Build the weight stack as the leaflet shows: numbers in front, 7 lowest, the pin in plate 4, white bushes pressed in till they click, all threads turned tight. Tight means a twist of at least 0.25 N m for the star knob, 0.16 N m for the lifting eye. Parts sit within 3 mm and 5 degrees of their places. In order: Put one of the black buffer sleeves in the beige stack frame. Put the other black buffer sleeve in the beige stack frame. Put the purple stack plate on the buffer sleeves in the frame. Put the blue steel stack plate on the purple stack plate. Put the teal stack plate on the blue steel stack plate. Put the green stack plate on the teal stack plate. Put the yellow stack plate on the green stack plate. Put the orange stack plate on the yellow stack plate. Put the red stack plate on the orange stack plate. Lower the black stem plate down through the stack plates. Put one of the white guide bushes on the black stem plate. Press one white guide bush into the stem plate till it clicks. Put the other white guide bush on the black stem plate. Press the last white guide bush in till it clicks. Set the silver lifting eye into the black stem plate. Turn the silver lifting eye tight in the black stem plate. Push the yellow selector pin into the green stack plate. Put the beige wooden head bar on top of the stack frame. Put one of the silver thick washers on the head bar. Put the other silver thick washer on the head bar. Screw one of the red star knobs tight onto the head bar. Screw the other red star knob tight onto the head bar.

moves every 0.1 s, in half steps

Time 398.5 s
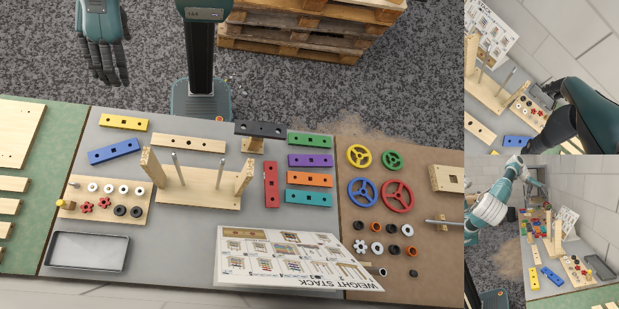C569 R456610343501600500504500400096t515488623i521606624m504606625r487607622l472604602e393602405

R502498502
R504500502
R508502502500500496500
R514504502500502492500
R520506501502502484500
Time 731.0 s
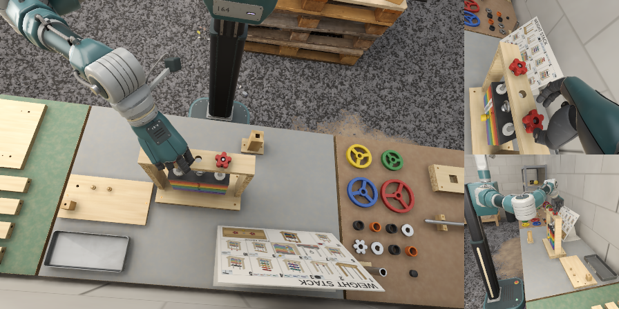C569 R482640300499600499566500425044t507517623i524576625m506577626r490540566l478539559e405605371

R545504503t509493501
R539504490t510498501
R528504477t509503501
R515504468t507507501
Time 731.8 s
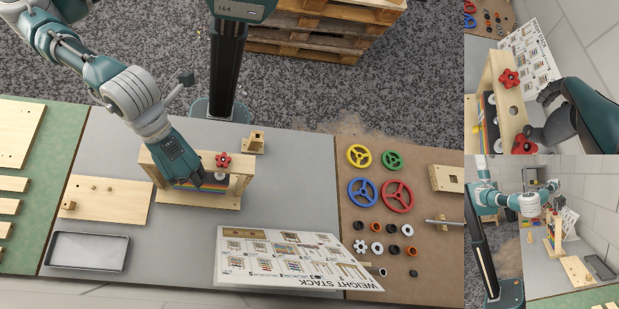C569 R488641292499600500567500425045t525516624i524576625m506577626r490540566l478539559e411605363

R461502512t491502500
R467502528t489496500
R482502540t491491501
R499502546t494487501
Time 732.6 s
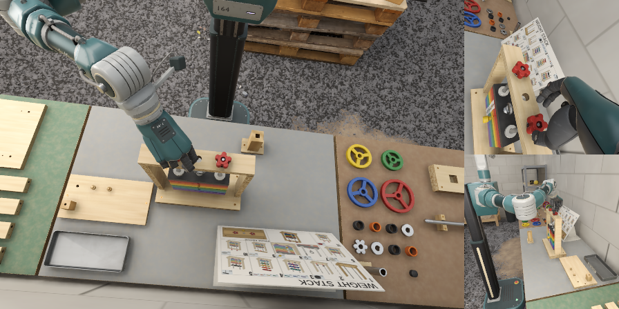C569 R484640301499600499567500425049t507513624i524576625m506577626r490540566l478539559e406605370

R537506486t510498501
R527504475t510503500
R513504468t507508500
R498504466t503512500
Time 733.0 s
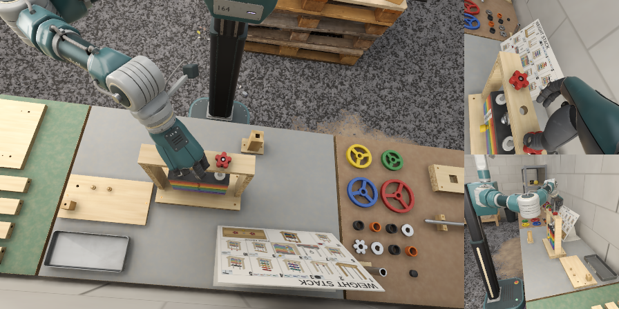C569 R489641296499600500567501426055t520506624i524576625m506577626r490540566l478539559e411606364

R481504472t499513500e500498500
R468504481t495512500
R459500496t493508500
R459502513t491502500
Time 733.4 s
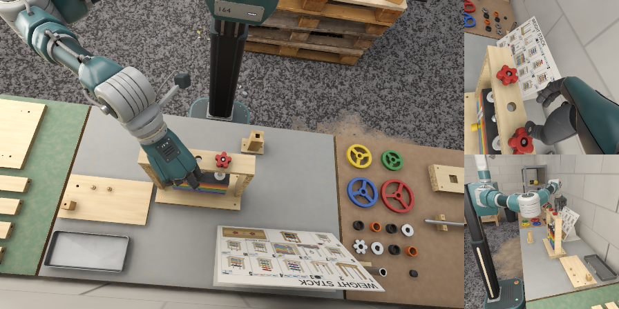C569 R486641292499600500567500425039t524523624i524576625m506577626r490540566l478539559e410605365

R471502529t491497500
R484502540t492491501
R501502544t495487501
R515504545t500484502
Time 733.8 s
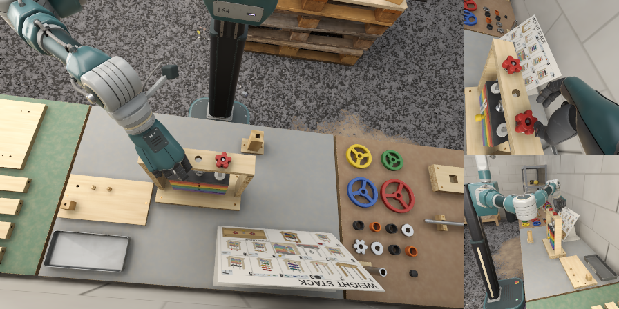C569 R480641297499600499567500425035t508527623i524576625m506577626r490540566l478539559e405606371

R518504534t504485502
R511504523t507489501
R497506512t508493501
R487506506t506500500
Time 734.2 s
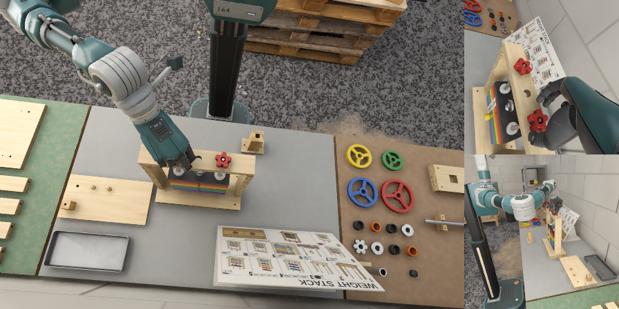C569 R481642302499600499567500426050t513511624i524576625m506577626r490540566l478539559e404606372

R488502503t502505500
Rt500506500
hold
hold
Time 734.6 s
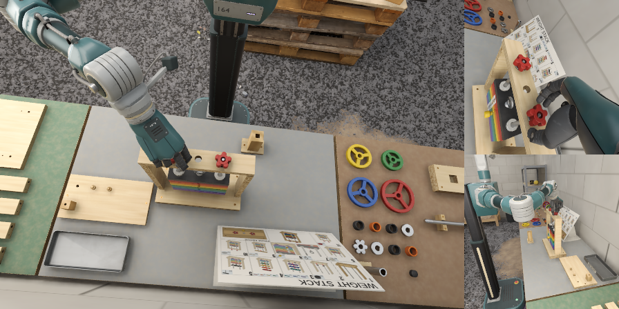C569 R479642302499600499567500426045t515516624i524576625m506577626r490540566l478539559e404606374

Rt500501500
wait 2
R500500502
hold
R502500502
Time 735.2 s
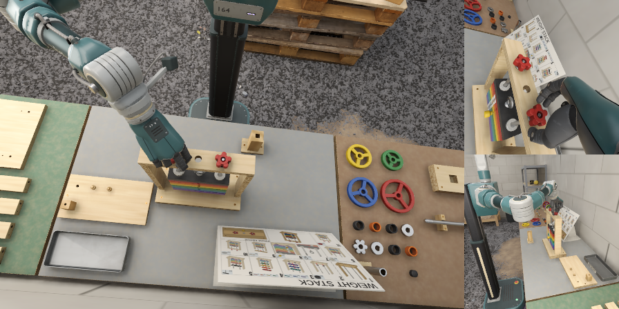C569 R479642302499600499567500426045t515517624i524576625m506577626r490540566l478539559e404606374

hold
hold
R502502504500476500500
R502502504500452500500
R502502502500442500500e507504489
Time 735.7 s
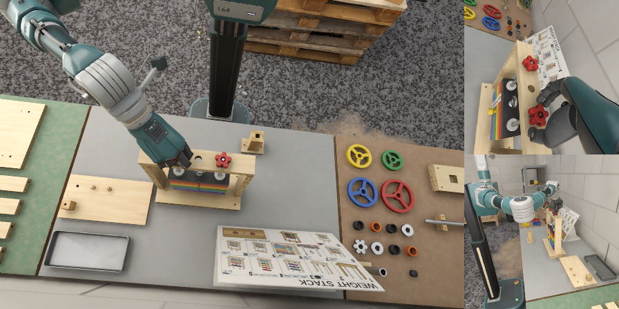C569 R479643302499600499578500438045t515517624i524576625m506577626r490540566l478539559e404607373

R504500502500446500500
R502498502500466500500
R502498502500486500500
hold
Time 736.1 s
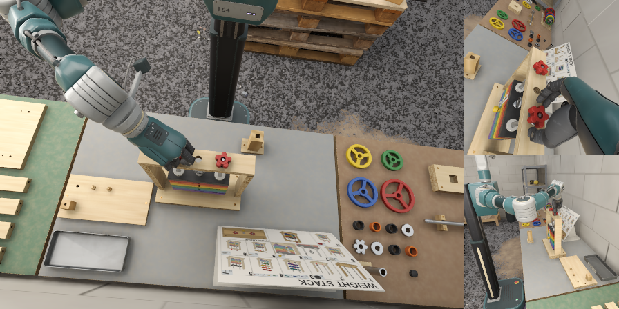C569 R479643302500600499592500461045t515517624i524576625m506577626r490540566l478539559e406608371

Rt500503500i500498500m500497500
Rt500508500i500492500m500491500
Rt500512500i500488500m500488500
Rt500502499i500498500m500499499
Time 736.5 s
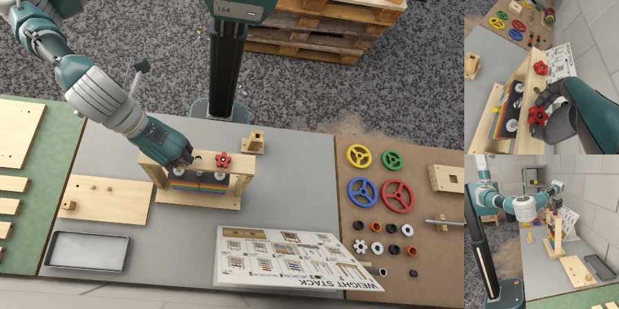C569 R480643302500600499592500461031t515524625i524569625m506571626r490540566l478539559e406608371

Rt500508497i499499499m500496497r500500499l500500499
Rt502521493i499494497m500490495r500500497l501500497
R502500504500506500500t503528491i498488497m499486495
R504498504500536500500m499486495r500500497
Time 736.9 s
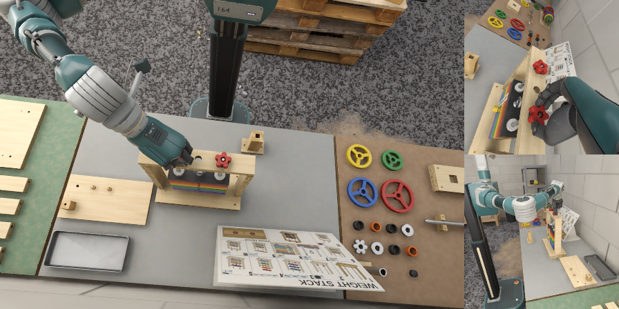C569 R479643302500600500590500456026t515528623i523567624m506570624r490540563l479539557e406608371

R504498504500570500500t504528490i498488497m500484494r500500497l501500498
R504498504500586500500t504526490l500500498
R504500502500590500500t505527489i499488496m500484494r500500497l500500498
R504500502500590500500t507531487i498486495m499481492l500500498
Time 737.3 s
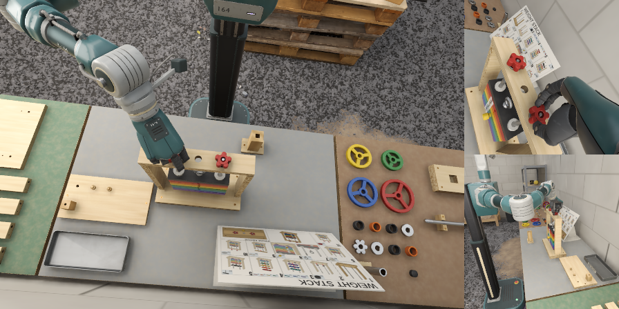C569 R479643302499600500548500412023t511529623i525567624m506569624r490540560l479539554e404605374

R506498499500590500500t509534485i497484495m499480492r500501497l500501498
R506498495500590500500t510538482i496480493m500479492l500501498
R504498496498586502500i496480494l500501498e535488450
R500496496498558502500t516539482i496481494m500478492r500501499
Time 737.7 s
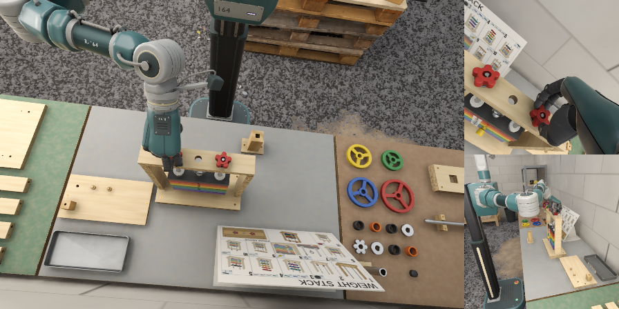C569 R481643302499600499491499400018t501531621i525562624m505567624r490541557l478541552e409604366

R498496498t520540481m500477490l500501499
hold
Rt524537484i496486495m499478491r499501499
Rt518527491i496490497m498484494
Rt506509498i498497499m499494498r500501500
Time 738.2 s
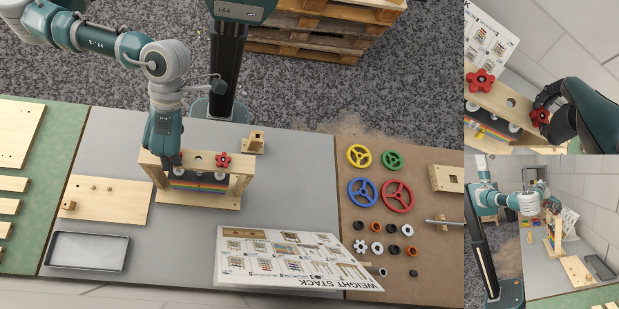C569 R481643302499600499487499401018t500531621i526561624m506567625r490542556l478542551e410603364

Rt500499500i500501500m501500500r501499501
Rm501501500
Rt501499500i500502500m500502500
Rt501499500i499502500m500502500
Rt504493501i500506500m500506500r500500501l500499501
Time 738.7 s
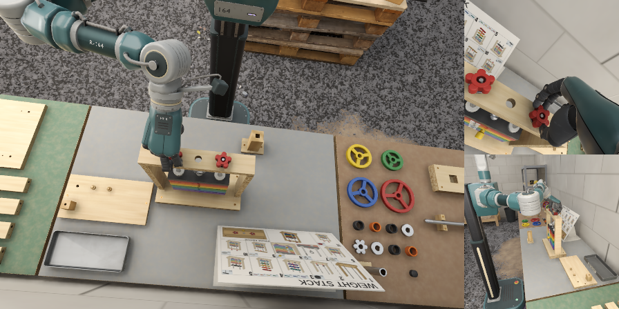C569 R481643302499600499486499401023t499528621i527563625m507569625r491541557l478542551e411603364

Rt511486502i498514500m500512499r499500503
Rt514486502i498516500m499510500r499499503l501498505
Rt513492502i496512500m499504500r499499506l501499504
Rt506499501i498502501m500498501
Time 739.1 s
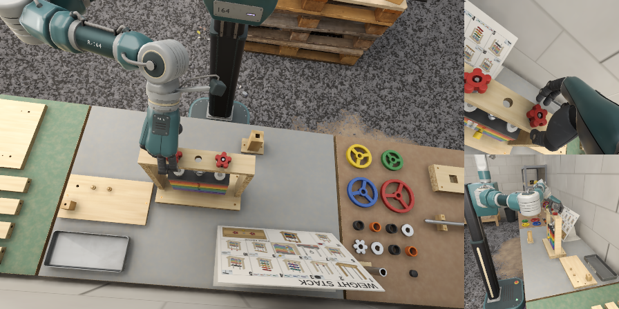C569 R479642302499600500485499401050t513514624i525579625m506580625r490540561l479539555e410603364

Rt502502501i499498501m500497500r500500504l500500502
R502496502t500498500i500501500m500502500
R502482504t500494500i500506500m500507500r500500502l500500502
R503466508l500500502
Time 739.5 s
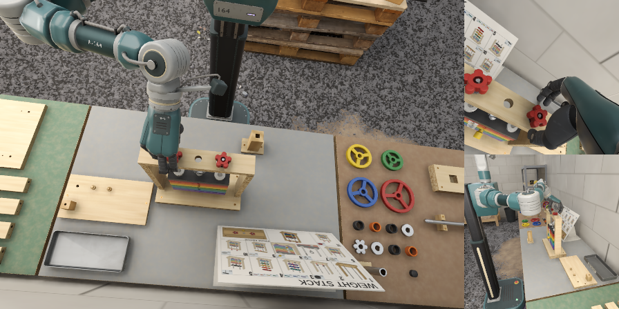C569 R480641302499600500485499401053t515513624i524581625m506581625r490540565l478539557e411603364

R504450522
R506440540m500501500
R508440555l501500501
R509448561
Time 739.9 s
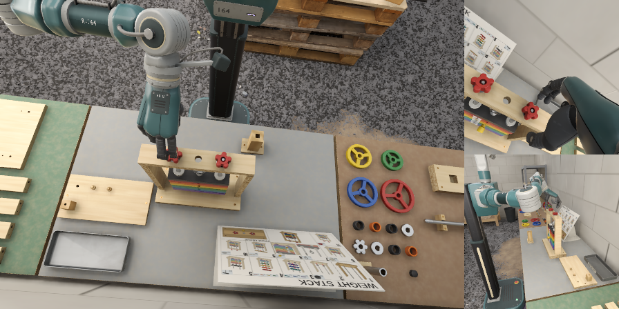C569 R481630309499600499486499401060t515509624i524584625m506584625r490540566l478539559e410598365

R508460551
R506474536
R504488518
hold
